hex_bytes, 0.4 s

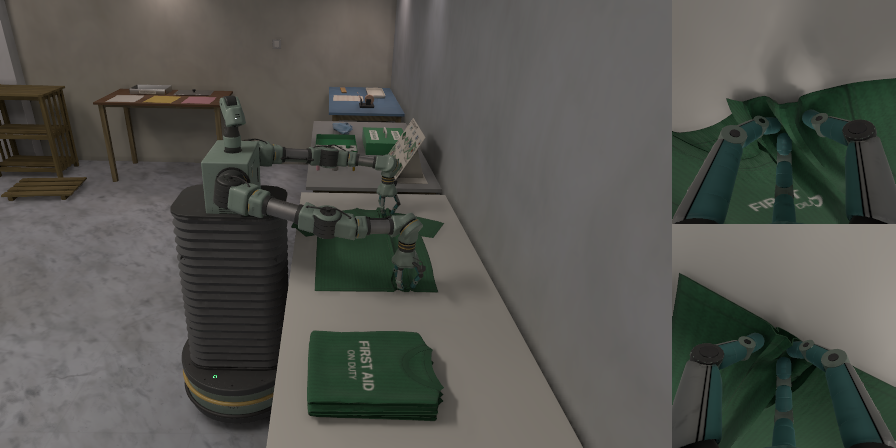R 266 967 1469, 1 100 0, -100 1 -1, 24, tips 0 -34 147, 11 6 146, -11 6 146. L 260 967 2096, 0 100 0, 100 0 1, 23, tips 0 32 147, 11 -6 146, -11 -6 146. Base. Camera 983, 1 44 90, 100 -2 0

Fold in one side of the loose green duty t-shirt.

800800800800800800FFF8008F77E77757AC7B58887AB7B6800800800800800800D50800800800800800800800800800800800800
